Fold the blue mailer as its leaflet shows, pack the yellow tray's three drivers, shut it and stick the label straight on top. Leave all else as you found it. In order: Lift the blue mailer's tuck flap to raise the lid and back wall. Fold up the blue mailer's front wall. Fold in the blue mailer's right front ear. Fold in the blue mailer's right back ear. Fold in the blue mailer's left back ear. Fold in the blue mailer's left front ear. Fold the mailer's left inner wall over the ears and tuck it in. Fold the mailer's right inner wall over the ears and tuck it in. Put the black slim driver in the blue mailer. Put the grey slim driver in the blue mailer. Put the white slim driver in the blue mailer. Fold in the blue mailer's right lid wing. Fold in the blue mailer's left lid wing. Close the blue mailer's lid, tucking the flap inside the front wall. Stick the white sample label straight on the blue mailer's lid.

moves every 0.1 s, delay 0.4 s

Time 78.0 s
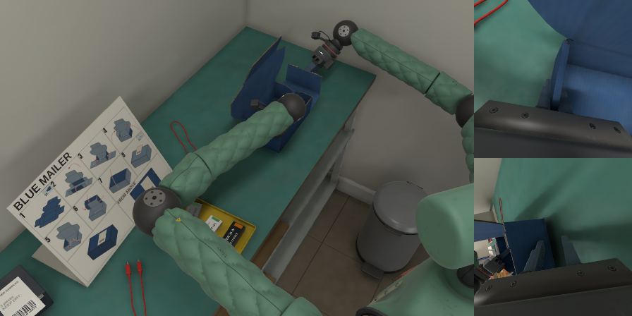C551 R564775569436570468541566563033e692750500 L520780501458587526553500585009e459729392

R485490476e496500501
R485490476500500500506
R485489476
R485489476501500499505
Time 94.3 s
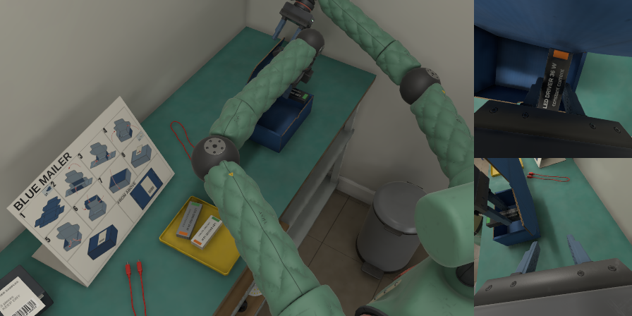C551 R543744580450567446422491561054e645731509 L548760533482598511554500584039e493711418

hold
hold
L499507499
L498517500
L497527500
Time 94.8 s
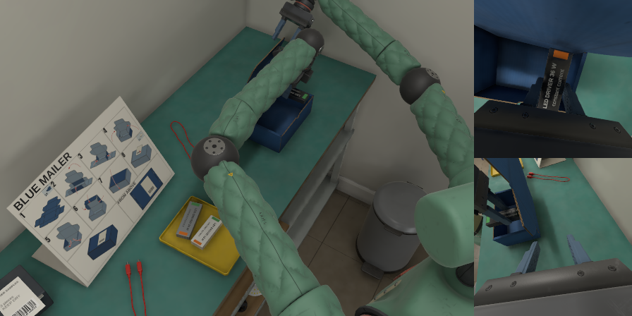C551 R543744580450567446422491561054e645731509 L548759533483598511554500584039e493711418

L497531501e507521505
L497535500e508522506
L498533500e508521505
L498525499e508521505
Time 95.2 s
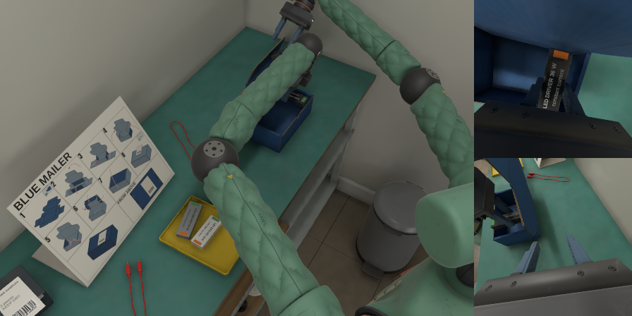C551 R543744580450567446422491561054e645731509 L547764534483598511554500584039e492714418

L499515499500500500511
L500505498
hold
L500498499
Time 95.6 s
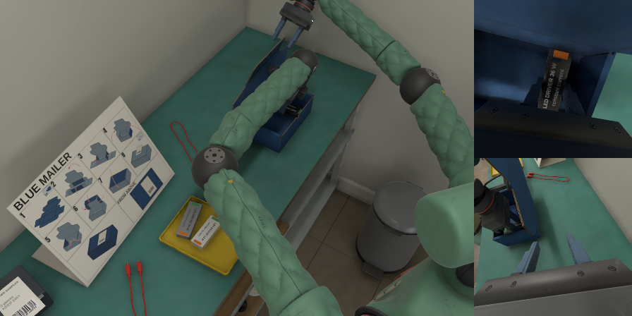C551 R543744580450568446422491561054e645731509 L546779534482598511554500584039e492720418

hold
hold
hold
hold
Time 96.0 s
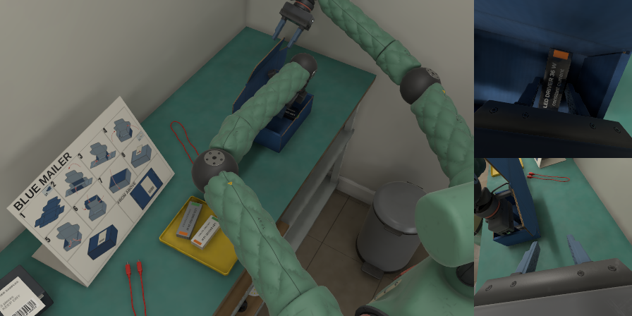C551 R543744580450567446422491561054e645731509 L546782534482598511554500584050e492723418

L504476496
L507454493e507482504
L508446491500501500500e506476503
L504452486500502500500e499480498
L492469476500506500500e482490488
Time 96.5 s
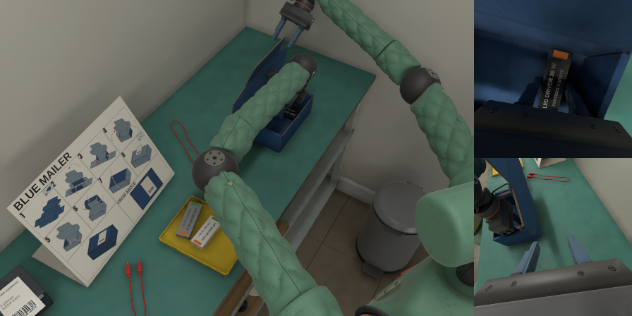C551 R543744580450567446422491561054e645731509 L546782534482598511553500584050e492723418

L478484464500511500500
L470495457500513500500
L469498454500514500500
L470499454500515500500e458506466
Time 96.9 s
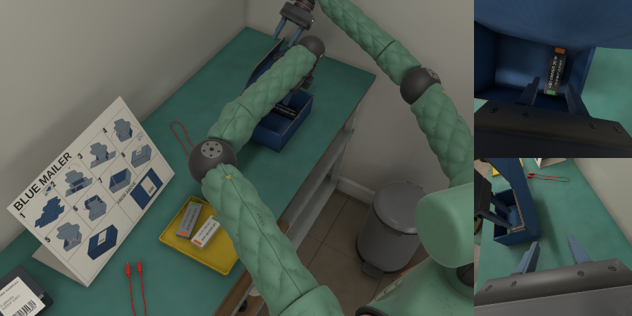C551 R543744580450567446422491561054e645731509 L549761530482598512556500583050e491713417

L470499454499515500500e459505463
L469499454499514500500e463507464
L469500454499514500500e463508460
L468500454499514500500e465509459
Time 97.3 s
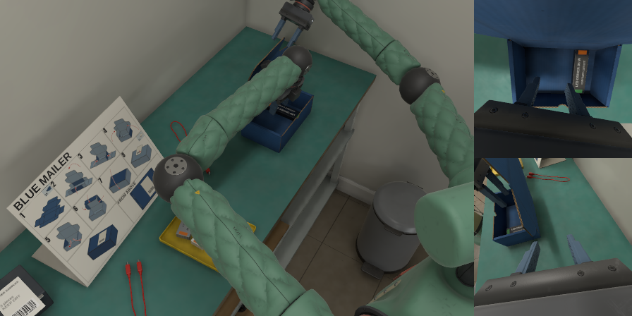C551 R543744580450568446422491561054e645731509 L537759512485598516571500571050e472712404

L468498454499515500500e466508456
L470499454499514499500e469509456
L470500454500514500500e471508454
L470498455500514500500
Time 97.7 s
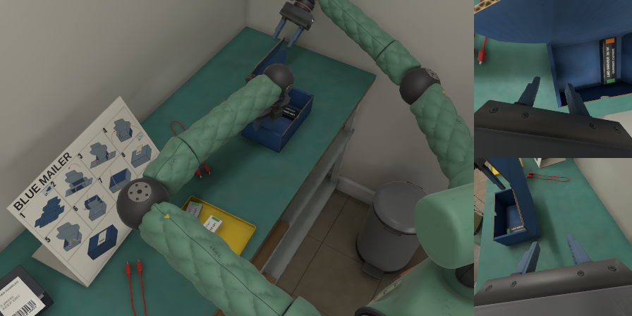C551 R543744580450567446422491561054e645731509 L524759493488598518584500554050e454713387

L469499453499515500500
L469498454499515500500
L469499455500514500500e480507449
L469499454500514500500e482507447
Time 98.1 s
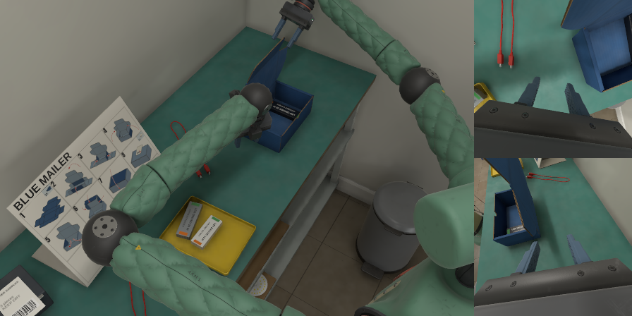C551 R543744580450567446422491561054e645731509 L511759474492598520594500535050e440714366

L470498454499514500503e484507446
L470499454499514500500e488508448
L470498455500514500500e490506445
L470498455500514500500e493505446
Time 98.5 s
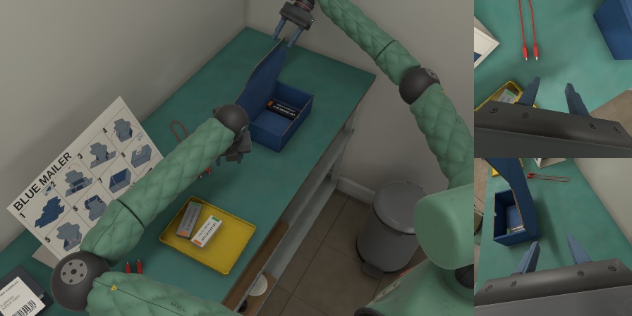C551 R543744580450567446422491561054e645731509 L497759455496598522599500515050e429716343

L470499455499514500500e495507446
L471500456499513500500e498506449
L473506459500512500500e500509451
L483520477500508499500e501511473
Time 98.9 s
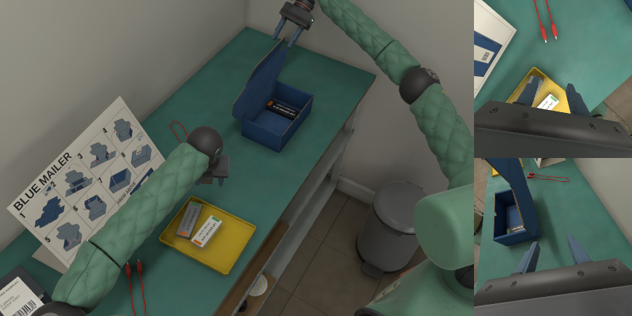C551 R543744580450568446422491561054e645731509 L484759436501598522600501493053e423718317

L493532493499505500500
L499525501499502500500
hold
hold
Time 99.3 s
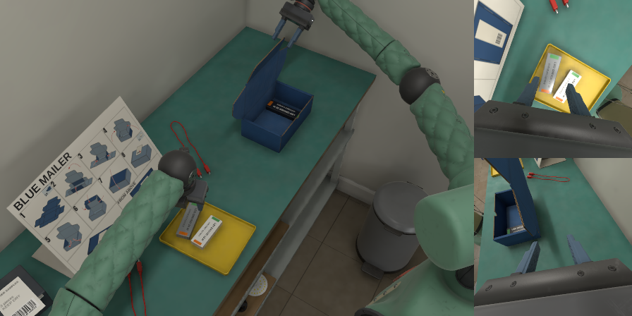C551 R543744580450568446422491561054e645731509 L472761419505598521597501475053e422720293

hold
hold
hold
hold
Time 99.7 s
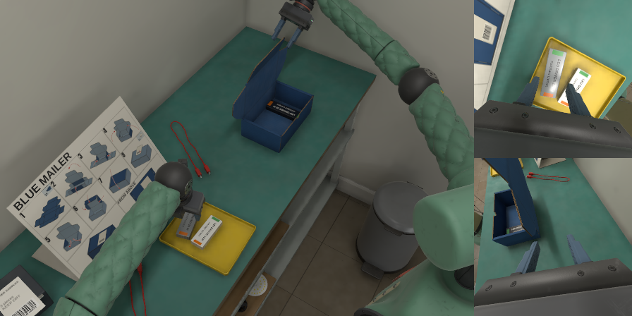C551 R542744580450568446422491561054e644731509 L471770419506598520596500472053e422723290

hold
hold
L501499500
hold
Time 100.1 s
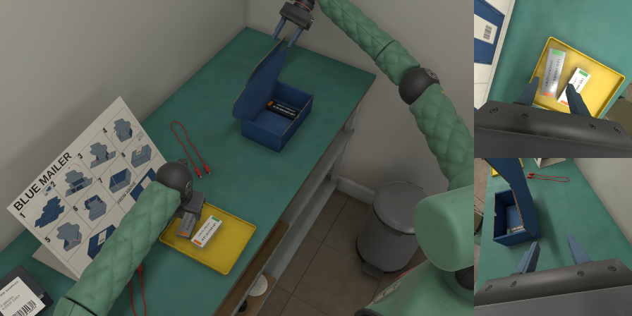C551 R543744580450568446422491561054e644731509 L471769419506598520596500472053e422723290

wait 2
L501506501500500500497
L502514503
L502519505
L501519505
